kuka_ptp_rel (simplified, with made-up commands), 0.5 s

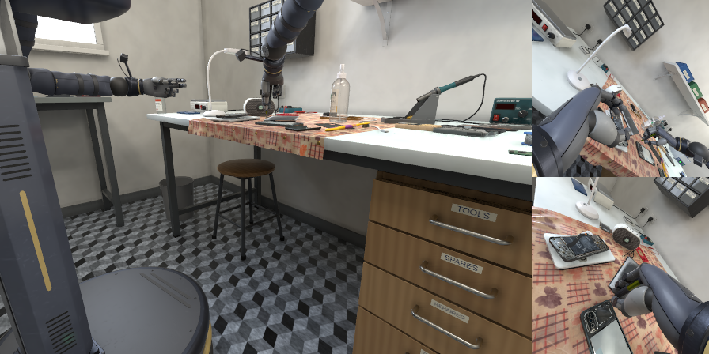R joints 69 42 -98 93 44 -27 39, 586 -108 819, 12 12 -99, 79 60 16, 3, tips 19 38 124, 24 57 126, 6 53 124, -10 43 56, -22 42 51. L joints -17 27 7 103 121 -36 -4, 471 230 905, 29 -96 0, -96 -29 0, 35, tips 15 -22 124, 24 -72 125, 6 -72 125, -10 -40 66, -22 -39 59. Torso joints 703. Base. Camera -222 -693 856, 77 56 -29, 59 -81 0

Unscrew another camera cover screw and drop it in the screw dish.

R: PTP_REL {A1 -8.92, A2 -3.01, A3 10.46, A4 4.95, A5 -20.58, A6 -21.75, A7 25.11}
R: GRIP(0.0)
R: SET_thumb({thumb_x 0.0, thumb_y 1.3, thumb_z 0.1})
R: SET_index({index_x -0.4, index_y 0.2, index_z -0.1})
R: SET_middle({middle_x 0.0, middle_y -0.1, middle_z 0.0})
L: PTP_REL {A1 0.02, A2 -0.03, A3 -0.01, A4 -0.05, A5 0.00, A6 -0.02, A7 -0.05}
L: GRIP(34.6)
